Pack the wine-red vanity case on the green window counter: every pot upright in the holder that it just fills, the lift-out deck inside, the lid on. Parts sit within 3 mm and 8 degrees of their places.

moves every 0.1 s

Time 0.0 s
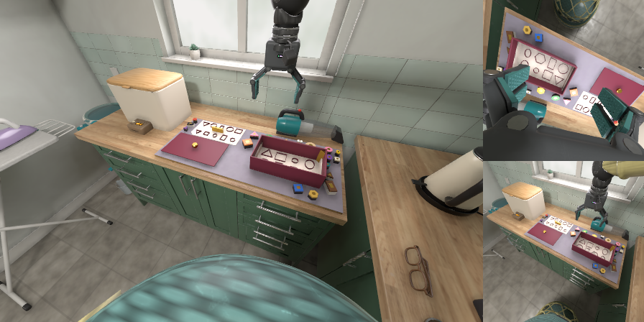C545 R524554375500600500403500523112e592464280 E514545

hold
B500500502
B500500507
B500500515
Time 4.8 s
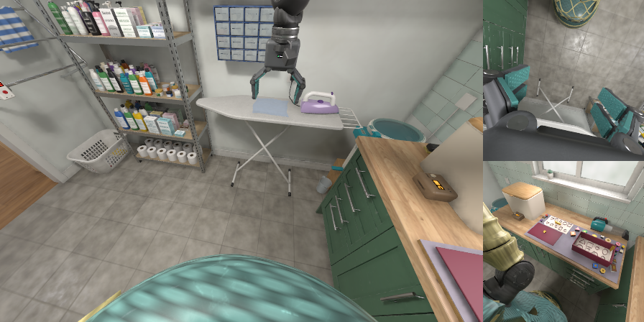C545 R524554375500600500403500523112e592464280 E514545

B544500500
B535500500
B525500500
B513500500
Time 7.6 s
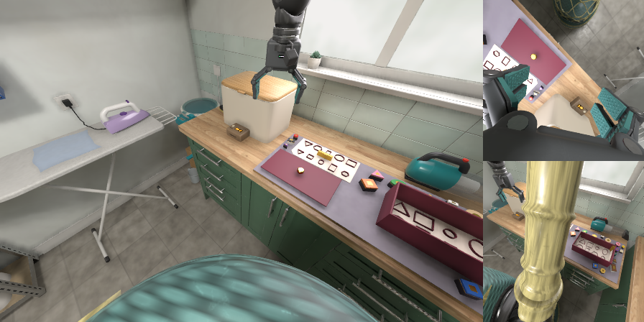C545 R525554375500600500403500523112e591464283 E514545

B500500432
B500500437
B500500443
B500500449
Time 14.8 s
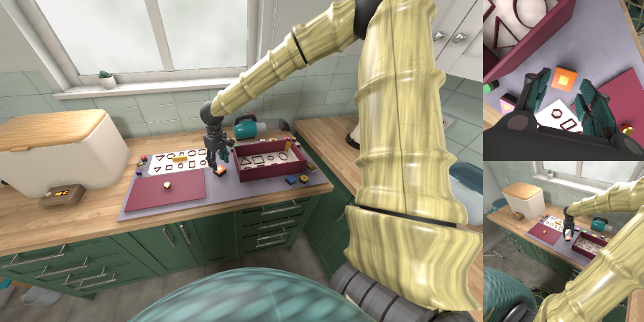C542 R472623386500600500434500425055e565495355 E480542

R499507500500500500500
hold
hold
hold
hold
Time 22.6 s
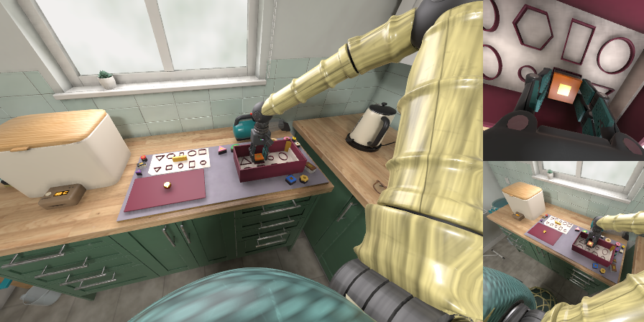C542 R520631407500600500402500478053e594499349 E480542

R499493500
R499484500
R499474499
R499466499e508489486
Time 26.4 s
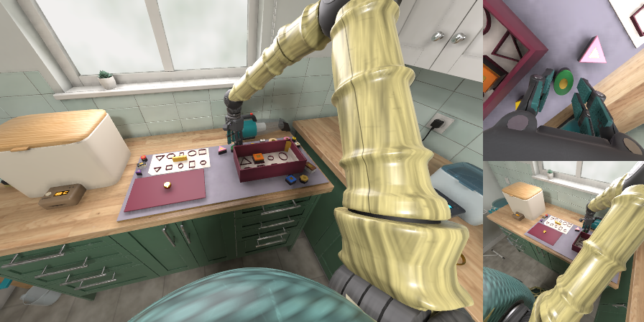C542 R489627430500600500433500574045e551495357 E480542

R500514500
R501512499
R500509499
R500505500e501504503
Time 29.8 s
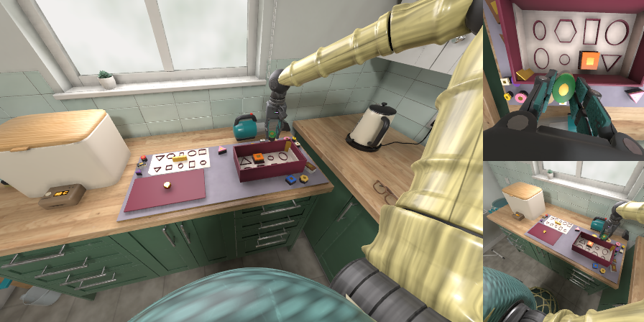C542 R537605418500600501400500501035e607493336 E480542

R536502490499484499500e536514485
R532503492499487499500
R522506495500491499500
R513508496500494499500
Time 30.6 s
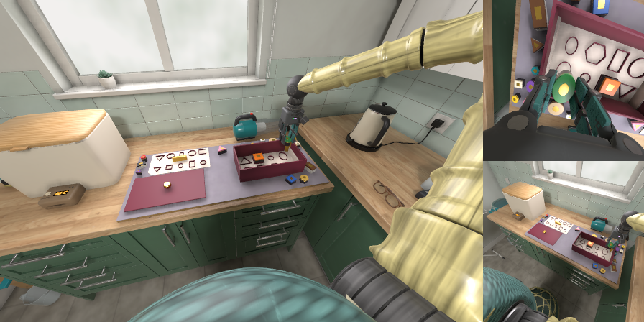C542 R553609415500600500402500478035e622499331 E480542

hold
R498499500
hold
hold
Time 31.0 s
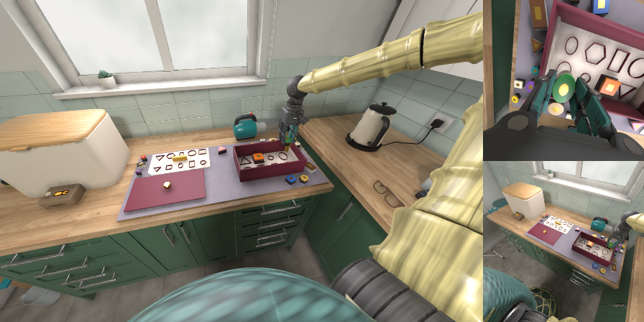C542 R553609415500600500402500478035e622499331 E480542

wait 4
R499499499
hold
hold
R499508499
R499518499500499500500e500507508
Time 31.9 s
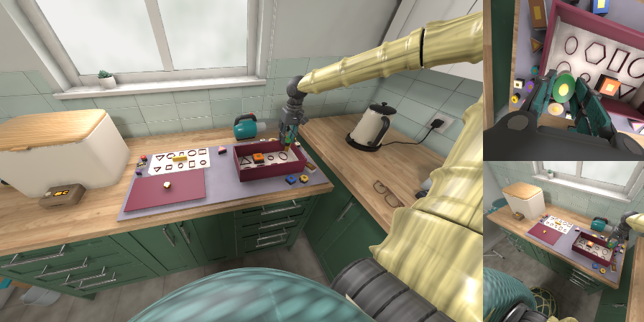C542 R552610415500600500402500478035e621499331 E480542

R500529500e500511512
R500535500e497512514
R500533499e497511512
R500525498e498509509
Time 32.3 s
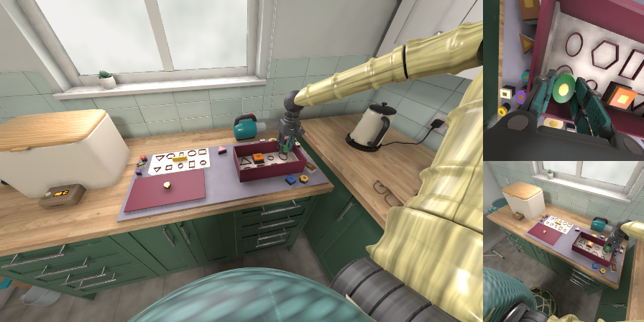C542 R552624414500600500403500477035e620504337 E480542

R500516498
R499511500
R499507500
R499504500
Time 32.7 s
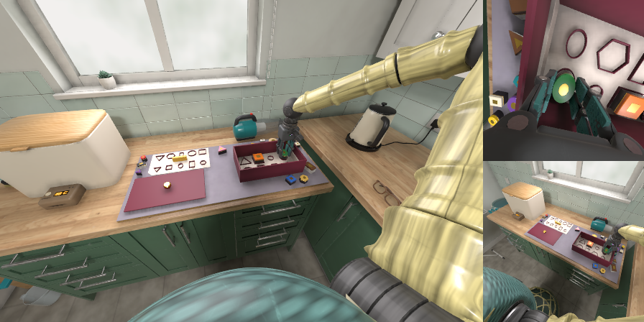C542 R553630415500600500403500477035e619506339 E480542

hold
hold
hold
R499500499500500500510
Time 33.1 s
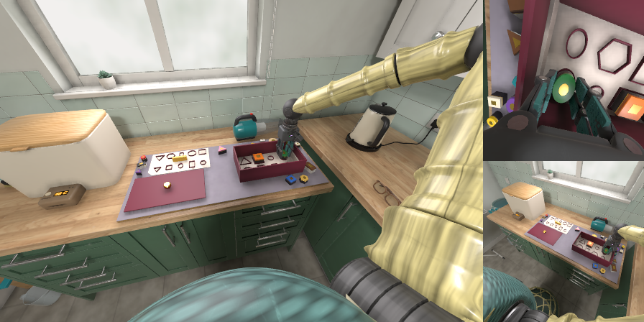C542 R552631415500600500403500477035e619506339 E480542

R499500499500500500506
hold
hold
R500499500
hold
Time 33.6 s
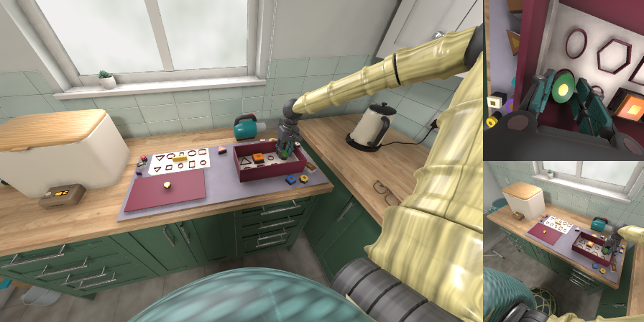C542 R552631414500600500403500477041e619506339 E480542

hold
hold
R499492500
R499484500
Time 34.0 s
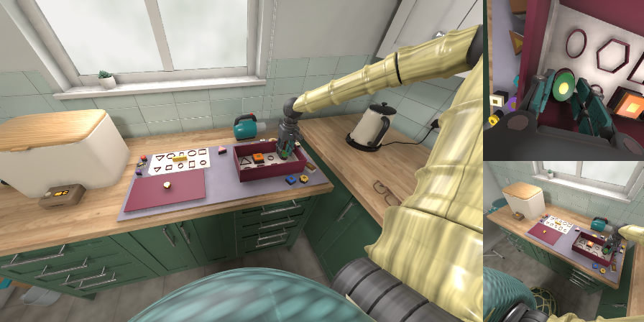C542 R552629414500600500403500477041e619506339 E480542

R499473499e505493489
R499465499e506491487
R497463501500502500500e502488488
R493467503499504500500e496487492
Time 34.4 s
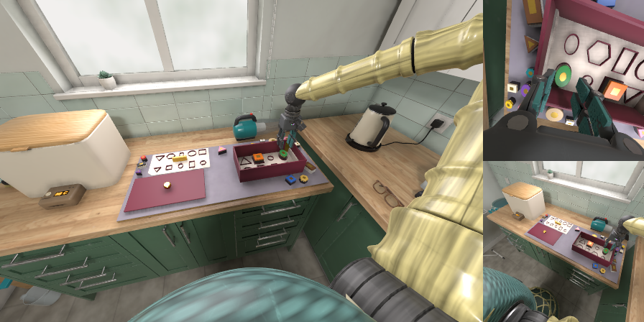C542 R552614415500600501402500479041e621502334 E480542

R483475507499506499500e485488501
R472484512500509499514
R462492517500512500500
R455497521500515500500
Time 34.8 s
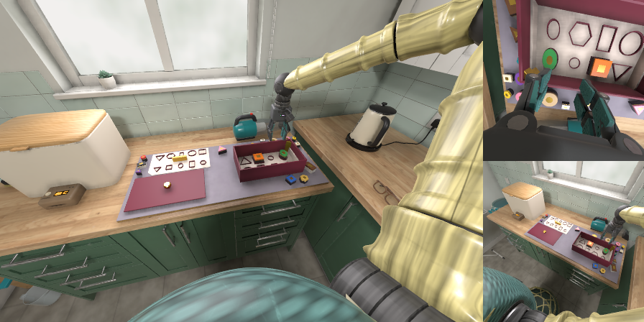C542 R541608420500600500400500492054e610496337 E480542

R452499523500516500500e451494526
R451501522500515500500e453497524
R457504519501513500500e459500520
R466506515501510501500e466502516
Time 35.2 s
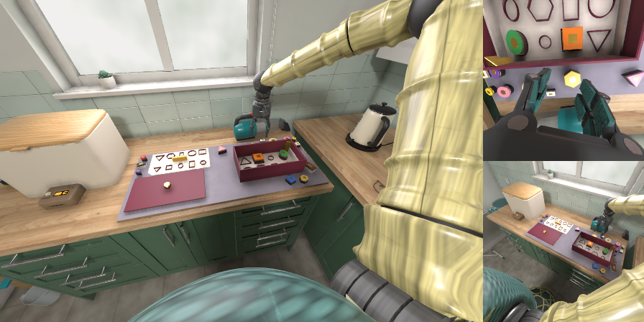C542 R521609429501600499401501514055e589494348 E480542

R477508510501507501500e478503512
R488509505501505501500
R496509502
R499507501
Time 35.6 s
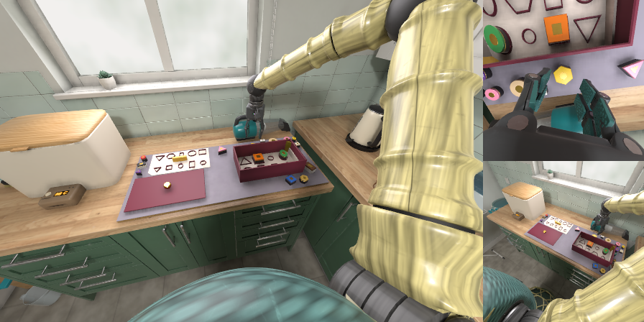C542 R514613432500600500402500521055e582496352 E480542

R499503500500500500500
R499501499
hold
R501500499
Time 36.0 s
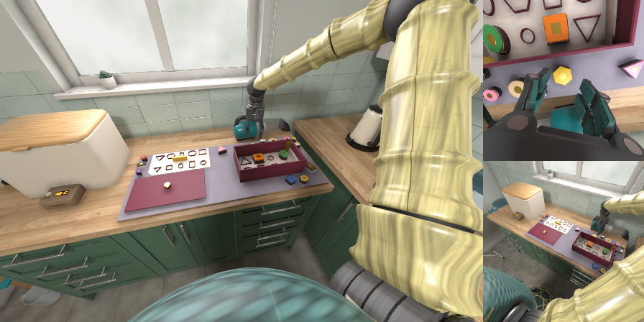C542 R514614432500600500402500521055e582496352 E480542

hold
R501500500
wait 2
R500500500
hold
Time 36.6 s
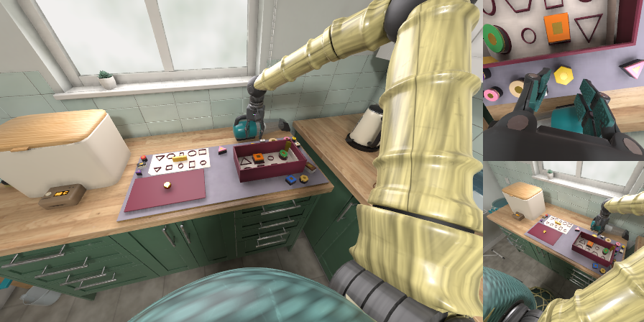C542 R515614432500600500402500521055e582497352 E480542

hold
hold
R499499500
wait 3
R499507500
R499516500500499500500
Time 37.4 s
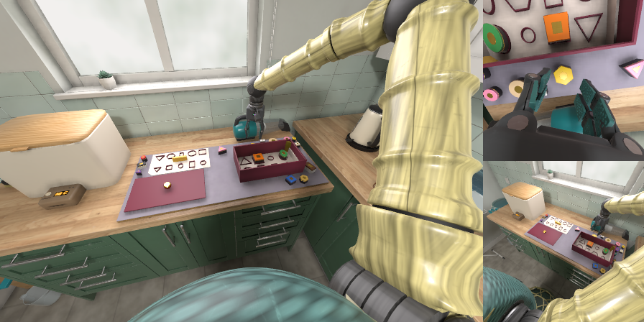C542 R514615432500600500402500521055e582497353 E480542

R499525500
R500529500e496512510
R500527500e497512509
R499521500e497510508
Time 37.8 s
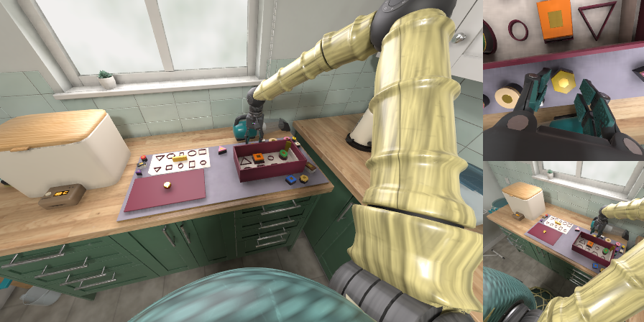C542 R514626432500600500402500521055e580502357 E480542

R499514499e497506505
R499510499e498504503
R500507499e499503502
R500505499e499502502
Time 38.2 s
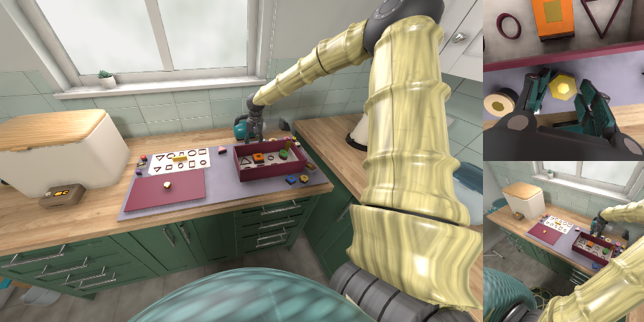C542 R514631432500600500402500521055e579504359 E480542

Re500501501
hold
hold
R500499500500500500483
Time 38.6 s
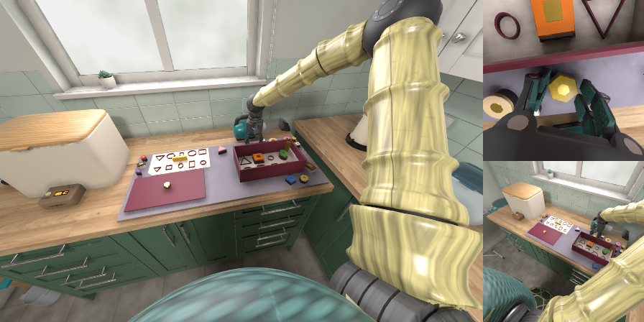C542 R514632432500600500402500521055e579504359 E480542

hold
hold
hold
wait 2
R499493499
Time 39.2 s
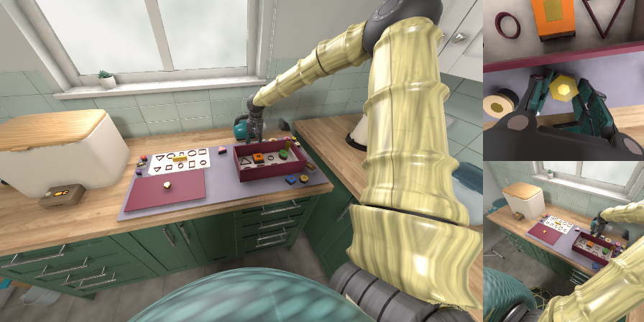C542 R514632432500600500402500521046e579504359 E480542

R499485499
R499474500
R500465500e507487488
R499458499e509485486
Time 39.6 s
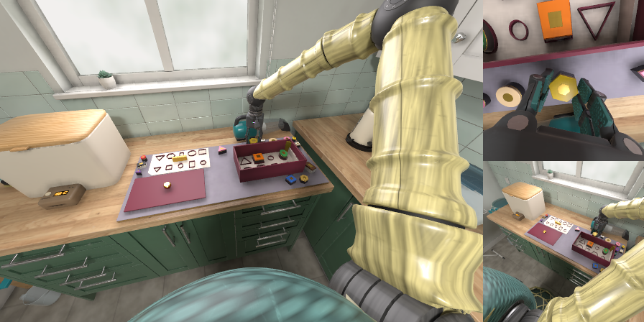C542 R514622432500600500402500521046e581500355 E480542

R500457498500499500500e508484485
R504464493500497499500e511486485
R509475486500495499500e516489485
R516485476500492500500e525490481
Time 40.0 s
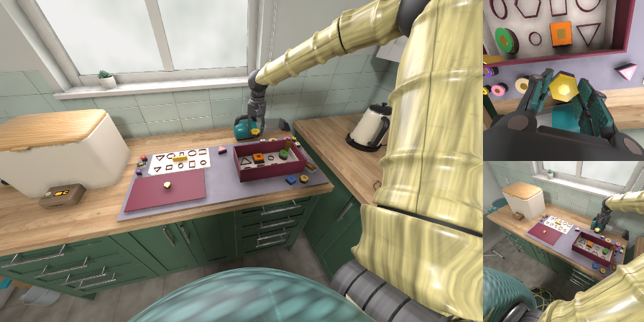C542 R516607429501600501401501516046e586493348 E480542

R523492466499489500500e533491477
R527496459499487500500e539494474
R528498456499486500500e541496472
R528499455499486500500e541498471
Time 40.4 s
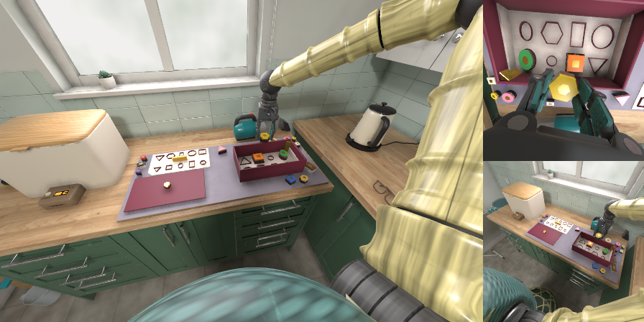C542 R527605413500600501400500498046e602490337 E480542

R527500457499487500500e540501472
R523502463499489499500e534503476
R519504470499491499500e526504482
R513507480499494499500e517504489
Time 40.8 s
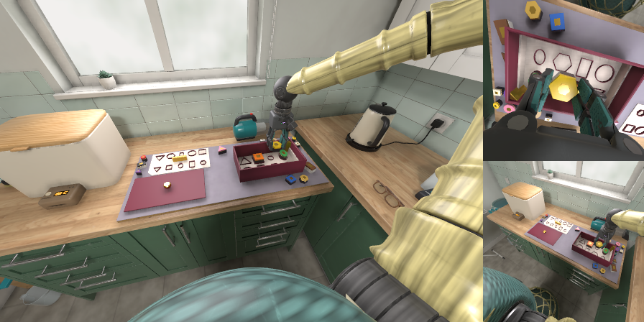C542 R538605397500600500402500481046e617491326 E480542

R508508488500497500500
R503508494
R501506497
R500503499499500499500
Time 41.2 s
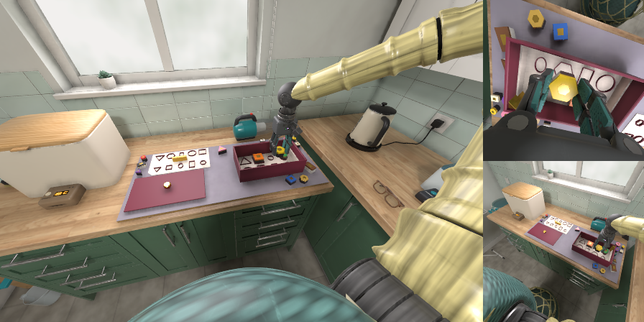C542 R540609393500600500402500478046e620492325 E480542

hold
R499500500500500500500
R499500500
hold
hold
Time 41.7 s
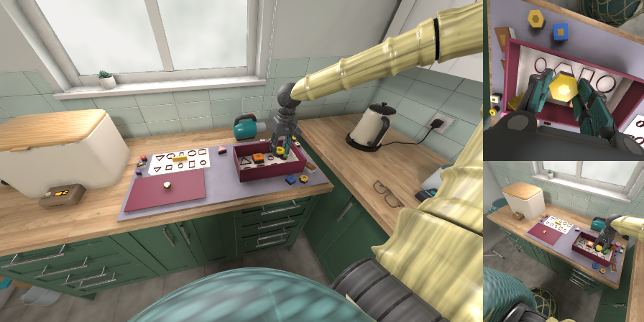C542 R540609393500600500402500478046e620492325 E480542

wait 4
R499499499
hold
hold
hold
R499508500
R499518500
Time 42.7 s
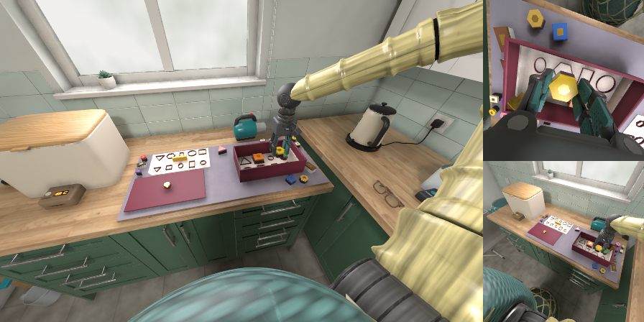C542 R540610393500600500402500478046e619492326 E480542

R499529500e495509514
R500534500e496511516
R501532499e495509515
R500525499e495507512
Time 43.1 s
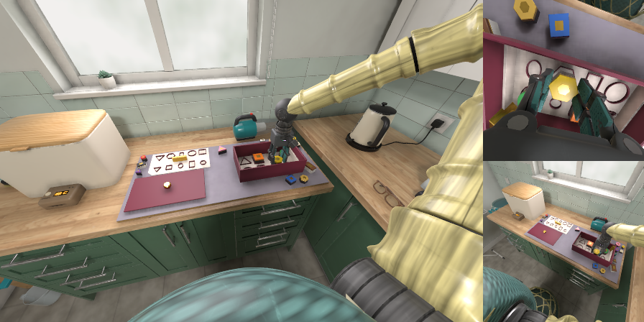C542 R540624393500600500402500478046e616496332 E480542

R499517499e496505508
R498510499e497503505
R499506499
R500504499
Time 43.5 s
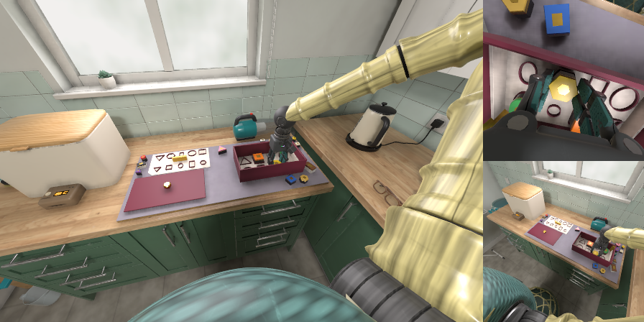C542 R540630393500600500402500478046e615498335 E480542

R499503499500500500490
hold
hold
hold
hold
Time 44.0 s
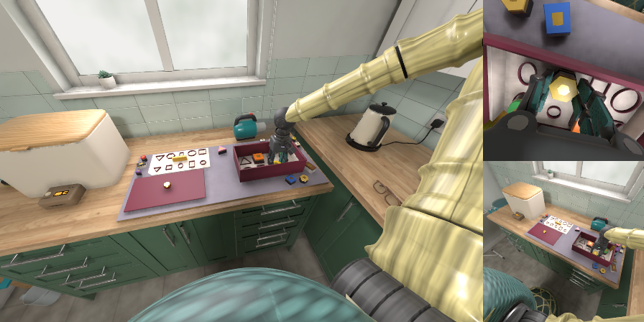C542 R540630393501600500402501478045e614498336 E480542

R499499500500500500510
R499499500500500500509
hold
hold
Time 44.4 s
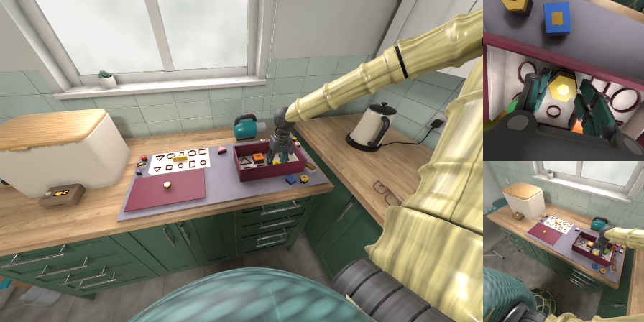C542 R540630393501600500402501478054e614498336 E480542

hold
R501500499
hold
hold
